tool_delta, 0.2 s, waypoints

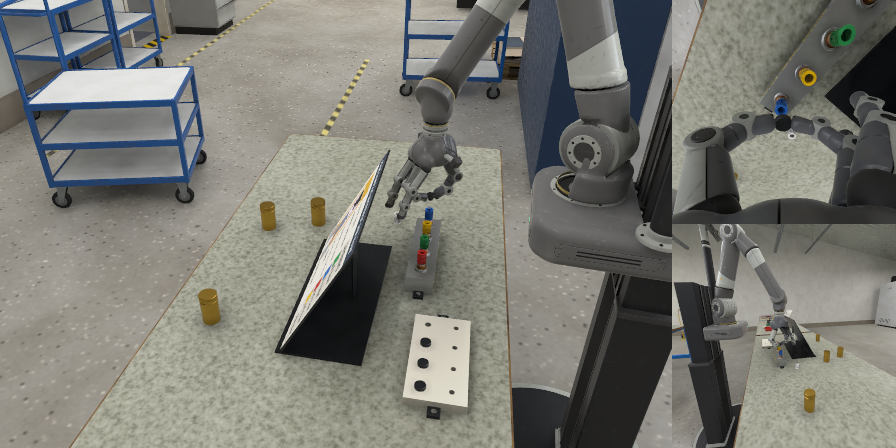R 221 725 1257, 0 100 -1, -92 0 -38, 17, tips 0 -23 157, 30 94 176, 0 18 159, -30 96 176. Base. Camera 854, -1 54 84, 100 2 0

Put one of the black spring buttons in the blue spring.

R496498504500499501485t500504498i500501500m500493497r500500500 B500500500
